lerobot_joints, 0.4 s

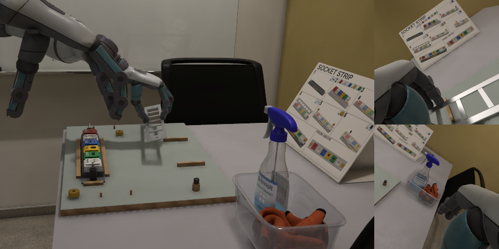R joints 109 71 -40 128 -104 98 -131, 614 -323 315, 0 0 -100, 100 0 0, 119, tips 21 -14 152, 30 130 154, 6 130 155. L joints 137 60 -107 107 48 -50 65, 854 291 108, 22 0 -98, -97 3 -22, 36, tips 20 -30 153, 34 -83 155, 9 -89 154. Torso joints 276. Base. Camera 638 -946 487, 24 92 -31, 97 -24 5
{"right_j1.pos": 109.5, "right_j2.pos": 70.6, "right_j3.pos": -39.8, "right_j4.pos": 128.4, "right_j5.pos": -103.5, "right_j6.pos": 98.0, "right_j7.pos": -130.5, "right_grip.pos": 100, "right_thumb_x.pos": 21.3, "right_thumb_y.pos": -13.6, "right_thumb_z.pos": 151.9, "right_index_x.pos": 29.9, "right_index_y.pos": 129.6, "right_index_z.pos": 153.6, "right_middle_x.pos": 5.7, "right_middle_y.pos": 130.3, "right_middle_z.pos": 154.5, "left_j1.pos": 136.6, "left_j2.pos": 59.9, "left_j3.pos": -107.2, "left_j4.pos": 107.5, "left_j5.pos": 47.7, "left_j6.pos": -50.5, "left_j7.pos": 65.2, "left_grip.pos": 30, "left_thumb_x.pos": 20.5, "left_thumb_y.pos": -30.0, "left_thumb_z.pos": 153.5, "left_index_x.pos": 33.7, "left_index_y.pos": -83.0, "left_index_z.pos": 154.6, "left_middle_x.pos": 9.2, "left_middle_y.pos": -89.3, "left_middle_z.pos": 154.2, "t1.pos": 275.9, "forward.pos": 0.0, "left.pos": 0.0, "turn_left.pos": 0.0}

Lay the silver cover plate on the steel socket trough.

{"right_j1.pos": 110.3, "right_j2.pos": 70.4, "right_j3.pos": -39.6, "right_j4.pos": 128.2, "right_j5.pos": -103.1, "right_j6.pos": 98.6, "right_j7.pos": -130.6, "right_grip.pos": 100, "right_thumb_x.pos": 21.2, "right_thumb_y.pos": -13.5, "right_thumb_z.pos": 151.9, "right_index_x.pos": 30.0, "right_index_y.pos": 129.5, "right_index_z.pos": 153.6, "right_middle_x.pos": 5.7, "right_middle_y.pos": 130.2, "right_middle_z.pos": 154.5, "left_j1.pos": 140.8, "left_j2.pos": 60.6, "left_j3.pos": -107.5, "left_j4.pos": 117.1, "left_j5.pos": 50.7, "left_j6.pos": -60.9, "left_j7.pos": 70.3, "left_grip.pos": 18, "left_thumb_x.pos": 22.7, "left_thumb_y.pos": -45.3, "left_thumb_z.pos": 150.3, "left_index_x.pos": 32.7, "left_index_y.pos": -75.8, "left_index_z.pos": 152.9, "left_middle_x.pos": 8.8, "left_middle_y.pos": -83.8, "left_middle_z.pos": 152.5, "t1.pos": 270.6, "forward.pos": 0.1, "left.pos": 0.0, "turn_left.pos": 0.0}
